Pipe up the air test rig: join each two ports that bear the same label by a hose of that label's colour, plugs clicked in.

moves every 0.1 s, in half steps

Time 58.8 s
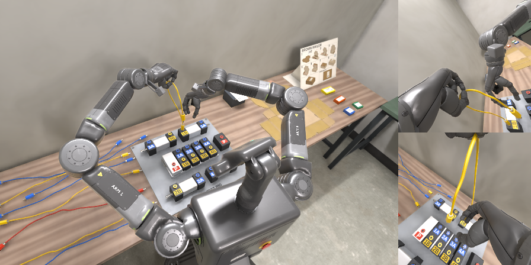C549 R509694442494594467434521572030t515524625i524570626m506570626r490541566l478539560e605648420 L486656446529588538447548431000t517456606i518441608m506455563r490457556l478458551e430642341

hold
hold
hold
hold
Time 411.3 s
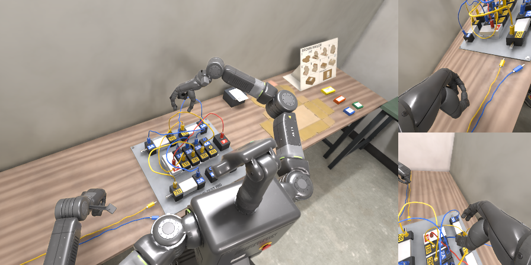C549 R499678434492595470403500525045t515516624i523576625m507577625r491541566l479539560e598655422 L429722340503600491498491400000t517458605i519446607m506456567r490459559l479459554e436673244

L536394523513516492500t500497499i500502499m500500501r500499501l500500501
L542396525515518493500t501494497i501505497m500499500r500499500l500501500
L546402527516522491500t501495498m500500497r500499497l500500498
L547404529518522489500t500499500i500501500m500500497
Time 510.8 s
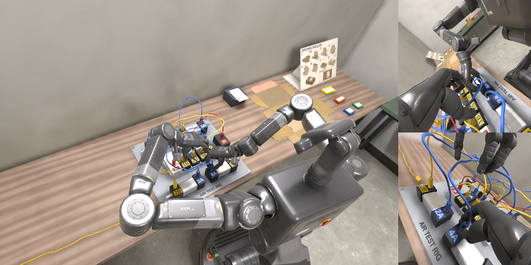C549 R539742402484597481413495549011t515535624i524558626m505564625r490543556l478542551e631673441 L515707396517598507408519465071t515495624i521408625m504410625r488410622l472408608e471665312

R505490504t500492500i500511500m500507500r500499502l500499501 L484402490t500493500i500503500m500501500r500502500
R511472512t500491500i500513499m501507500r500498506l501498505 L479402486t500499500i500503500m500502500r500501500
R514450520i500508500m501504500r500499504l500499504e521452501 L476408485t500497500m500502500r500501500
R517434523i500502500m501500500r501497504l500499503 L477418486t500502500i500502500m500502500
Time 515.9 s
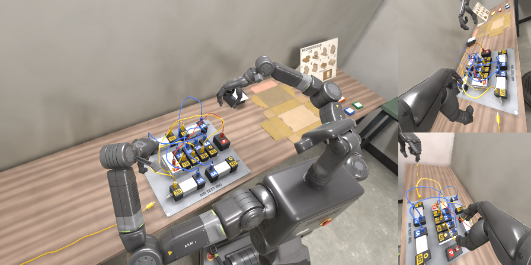C549 R550678444492595470403499525045t515517624i524576625m506577625r490540566l479539559e652654441 L471683366507600506468508405040t515491615i515415616m506456575r490460566l479461560e477691291

L437566455494464504500e526564475
L439572457495466502500e528558474
L439580457495468502500
L440582458495470502500
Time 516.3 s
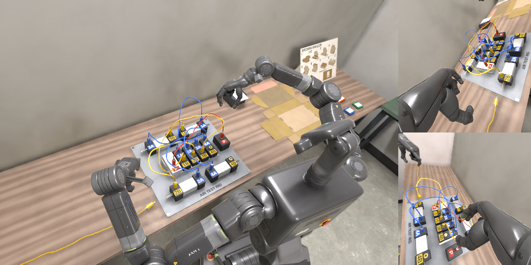C549 R550678444492595470403499525045t515517624i524576625m506577625r490540566l479539559e652655441 L457699356505600504493504400040t515491615i515415616m506456575r490460566l479461560e483704286

L442582459494470504500
L442584461496470505500
L442584461497470503500
L442582461495470502500
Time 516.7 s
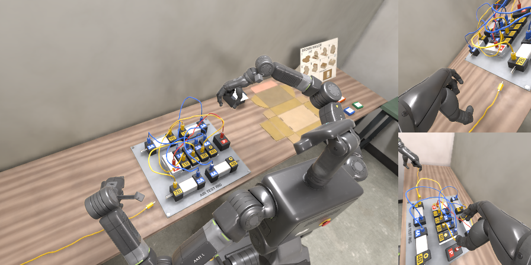C549 R550678444492595470403499525045t515517624i524576625m506577625r490540566l479539559e652655441 L445717347503600502515502401040t515491615i515415616m506456575r490460566l479461560e491714282

L442582461495470502500e527524482
L444578461497472503500e525520483
Re499490497 L447572465497474503500
L459558473497480503500
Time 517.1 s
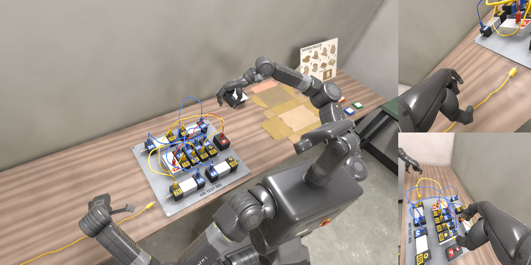C549 R550678444492595470403500525045t515517624i524576625m506577625r490540566l479539559e652654441 L432734339502600499535499406040t515491615i515415616m506456575r490460566l479461560e496718279

L474538483497486503500
L488518492
hold
hold
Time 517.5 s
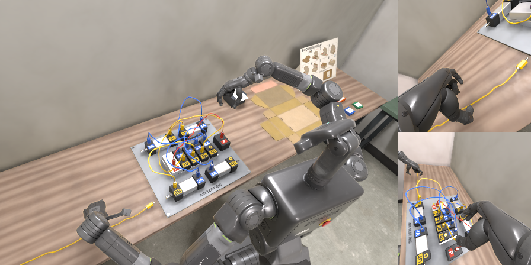C549 R550678444492595470403499525045t515517624i524576625m506577625r490540566l479539559e652654441 L428740336501600498541498409040t515491615i515415616m506456575r490460566l479461560e497720278

L502496501
hold
hold
L500496500500498500500
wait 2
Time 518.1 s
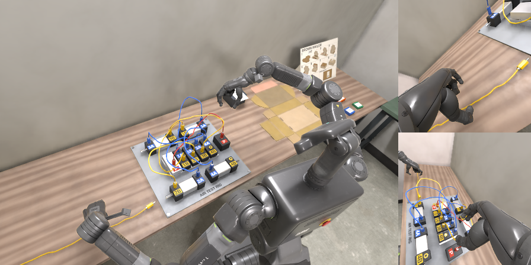C549 R550678444492595470403499525045t515517624i524576625m506577625r490540566l479539559e652654441 L428740336501600498542498409040t515491615i515415616m506456575r490460566l479461560e497719278

hold
L504504501t501495493i501506493
L504514501t502489491i502511491
L504526501t502488492i502511493
L504534501t501490497i501510498
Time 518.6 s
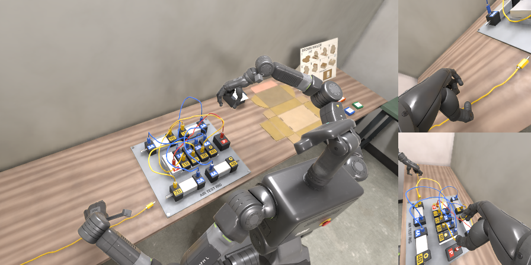C549 R550678444492595470403499525045t515517624i524576625m506577625r490540566l479539559e652654441 L428743336501600498542498409025t516481607i517426608m506456575r490460566l479461560e498721278

L504544501t501490499i500505500
L504548501i500505500
L504552501t500499500i500501499
L504550501502498501500t500504500i501504499m500500499r500500499l500500499
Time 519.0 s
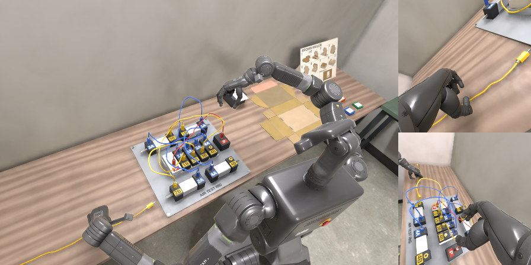C549 R550678444492595470403499525045t515517624i524576625m506577625r490540566l479539559e652654441 L429753336501600498542498409013t517472606i517432608m506456574r490460566l479461560e501724279

L506546502t500504500i500502500m501500500r501500500l501500500
L504540501t500497500i500503501l501500500
L504532499r500500501
L503526499t500498500i500501500m499500500
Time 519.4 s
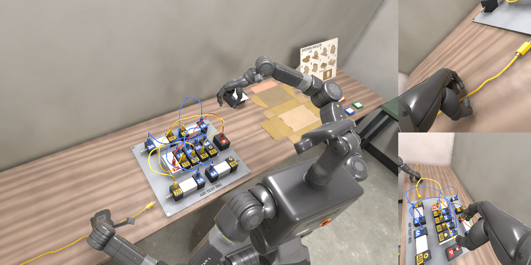C549 R550678444492595470403499525045t515517624i524576625m506577625r490540566l479539559e652654441 L429762337501600499543499410012t517472607i517435608m507456574r491460566l479461560e504728280

L502518501t501498499i501504498m499500499r499500499l500500499
L502514501t501500500i500500499m499500500r499500500l499500500
L502512501t500499500i500501500r500500499
L502510501i500499501m500500501r500500501
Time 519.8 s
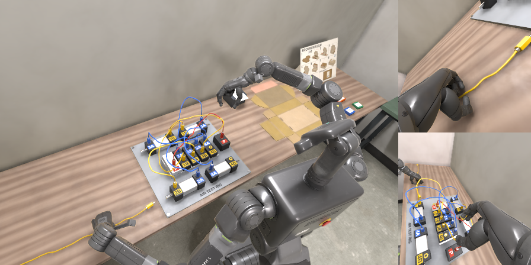C549 R550678444492595470403499525045t515517624i524576625m506577625r490540566l479539559e652654441 L429766337501600499543498410010t518471606i518436607m506456574r490460566l478461560e505729280

Ll501500500
hold
Li499499501
hold
Li499498501
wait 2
R499498502
hold
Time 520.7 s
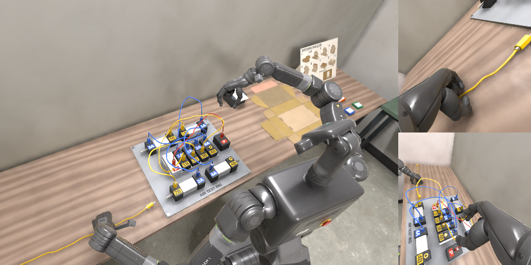C549 R550678444492595470403499525045t515517624i524576625m506577625r490540566l479539559e652654441 L429767337501600499542499409009t517471606i518436607m506456574r490460566l479461560e505729280

R501498503
Li499498502
Li499497502
Lt500495500i500504501
hold
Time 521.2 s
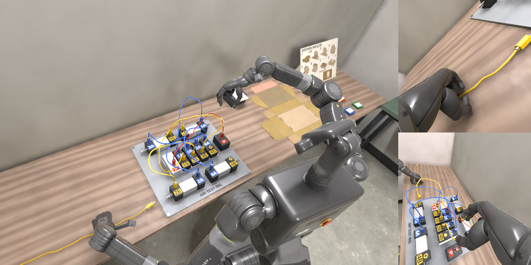C549 R550678444492595470403499525045t515517624i524576625m506577625r490540566l479539559e652654441 L429767337500600499542499409006t517468606i518437608m506456574r490460566l479461560e505729280

L502502501i501505500
Lt500498500i501505500
Li501505500
Lt500498500i500504500
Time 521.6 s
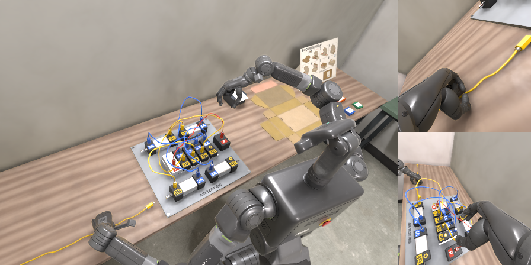C549 R550678444492595470403499525045t515517624i524576625m506577625r490540566l479539559e652654441 L429767337500600499543499409000t517465606i519443607m506456574r490460566l479461560e505729280

Lt500498500i500504501
Lt500497500i500504501
Lt500497500i500504501
Lt500497500i501505500
Lt500496499i501505499
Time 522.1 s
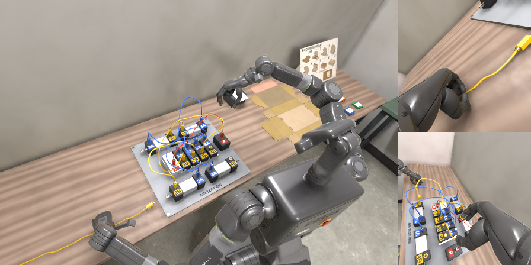C549 R550678444492595470403499525045t515517624i524576625m506577625r490540566l479539559e652654441 L429766337500600499543499410000t518462607i519447608m506457574r490460566l479461560e505729280

Lt500495500
Lt500499499i500501499
Lt500496497i500505497m500500499r500500499l500500499
Lt501493495i501508495m500500497r500500497l500500497
Lt501491495i502509495
Lm500500497r500500497l501500497
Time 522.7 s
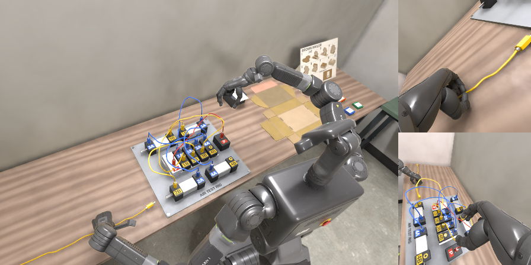C549 R550678444492595470403499525045t515517624i524576625m506577625r490540566l479539559e652654441 L429767337500600499543499409000t518462607i519447608m506456572r490460564l479461557e505729280

Lm500500497r500500497
Lm500500497l501499498
Lm500500497r500500497l500499498
L503490499m500500497l500500498
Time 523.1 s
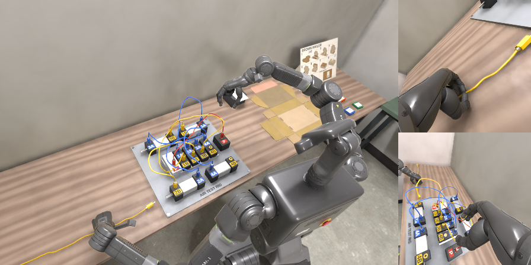C549 R550678444492595470403499525045t515517624i524576625m506577625r490540566l479539559e652654441 L429767337500600499543499410000t518462607i519447608m506456568r490460561l479460555e505729280

L503468499m500500497r500499497l500500498
L500434500m500500497l500499498
L502404501m500500497r500499498l500499498
L504388501500502500500r500499498
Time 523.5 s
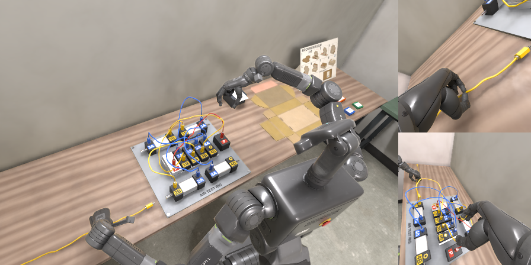C549 R549678444492595470403499525045t515517624i524576625m506577625r490540566l479539559e652654441 L429755337500600499543499410000t518462607i519447608m506456565r490459558l478459552e502726279

L506384502502504501500m500499498l500499499
L509384503504504499500r500499499
L513386506506506500500r500498499
L516386510508508501500
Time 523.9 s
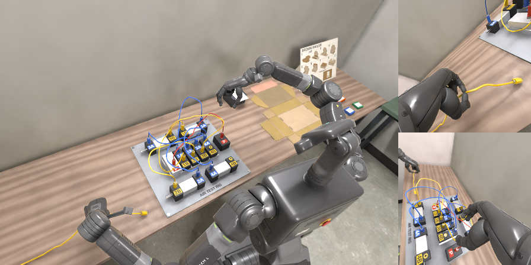C549 R550678444492595470403499525045t515517624i524576625m506577625r490540566l479539559e652654441 L431731337500600502540502408000t518462607i519447608m506455563r490458556l478458551e496719279

L519386511513512500500
L523388512515514501500
L527392514516516501500
L531392515517516500500
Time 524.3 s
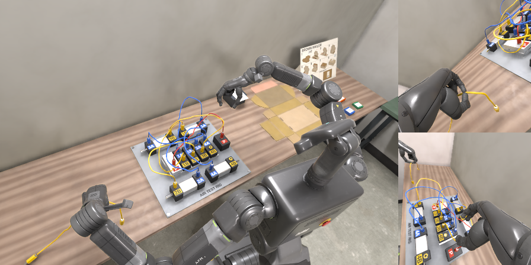C549 R550678444492595470403499525045t515517624i524576625m506577625r490540566l479539559e652654441 L435708340499599512531512406000t518462607i519448608m506455563r490457556l478458551e490713282

L532394517519518500500e472464514
L530398517519518500500
L528406516518516502500
L525414513516514501500
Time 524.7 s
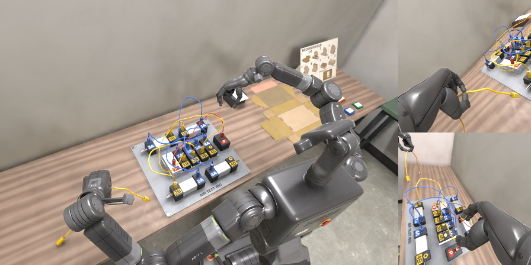C549 R550678444492595470403499525045t515517624i524576625m506577625r490540566l479539559e652654441 L441687344501597525519525405000t518462607i519448608m506455563r490457556l478458551e484705285

L525422513513512500500
L521432512511510500500
L519438511511508500500
L518444508510508501500
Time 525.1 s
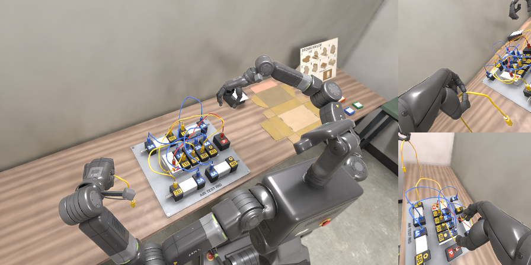C549 R550678444492595470403499525045t515517624i524576625m506577625r490540566l479539559e652654441 L445672347503594533511533406000t518462607i519448608m506455563r490457556l478458551e480699288

L518444508508508501500
L519438511508508501500
L523428514510510501500
L526414516513512500500
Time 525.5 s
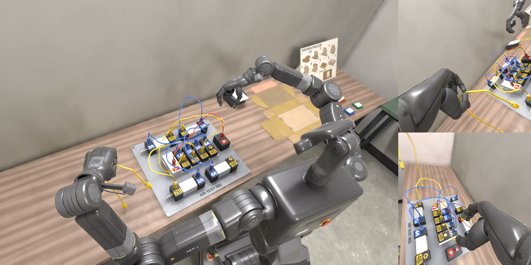C549 R550678444492595470403499525045t515517624i524576625m506577625r490540566l479539559e652654441 L449659350504592540505539408000t518462607i519448608m506455563r490457556l478458551e477691291

L530402517515512501500
L532394517515512501500
L534392518515512501500
L534392518515512501500
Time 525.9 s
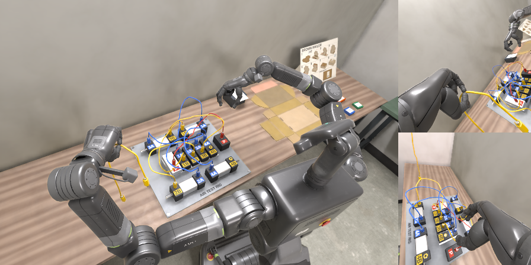C549 R550678444492595470403499525045t515517624i524576625m506577625r490540566l479539559e652654441 L455638354508587548497548413000t518462607i519448608m506455563r490457556l478458551e475677294

L531394519515512501500
L531394519514512503500
L533394520514512503500e506422525
L538396519513514500500e508424530
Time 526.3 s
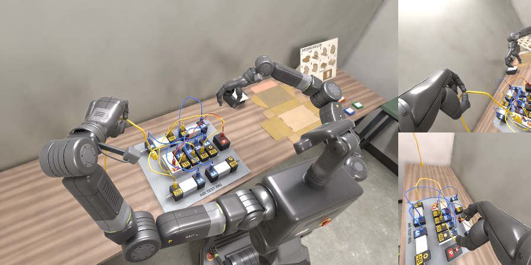C549 R550678444492595470403499525045t515517624i524576625m506577625r490540566l479539559e652654441 L461615358511582556488557419000t518462607i519448608m506455563r490457556l478458551e475660299

L540404525513516500500
L548414532510518501500
L559428537508522501500
L565446544504524501500
